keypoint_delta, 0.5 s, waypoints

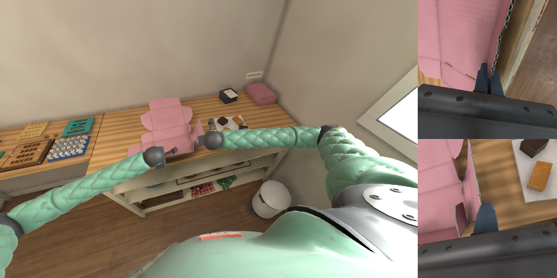R -16 598 522, -17 71 69, 97 0 24, 0. L -262 684 436, -13 86 49, 22 51 -83, 3. Base. Head -15 49. Camera 712, 0 76 65, 100 0 0

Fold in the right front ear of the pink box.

R411477485500499501500499501 L497502500502499502505504495 E501500
